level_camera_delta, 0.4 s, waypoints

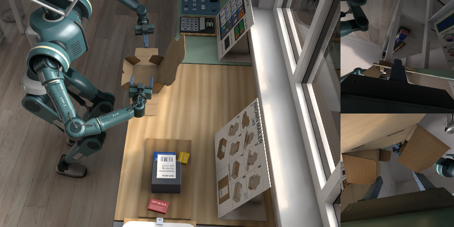R -117 1325 1380, 3 1 100, -100 -8 3, 83. L -115 1424 1756, 14 58 -80, 98 0 18, 0. Base. Camera 1417, 1 75 66, 100 -2 0

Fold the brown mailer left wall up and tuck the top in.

R506490502501496495514 L500500500 B500500500
